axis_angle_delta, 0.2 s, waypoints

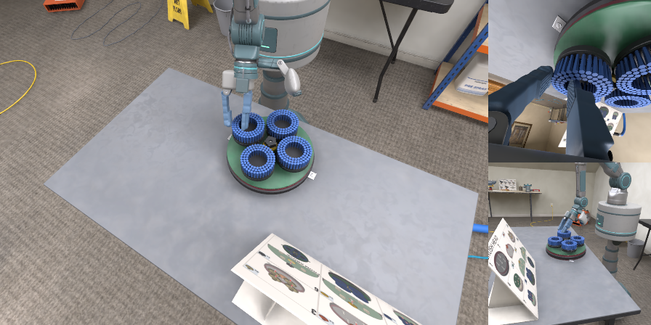R 491 149 108, 53 22 -82, -39 92 -1, 29. Base. Camera 871 437 694, -41 -31 -86, -54 84 -5

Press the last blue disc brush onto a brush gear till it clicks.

position: -0.1 0.0 -1.6; gripper: 0.0
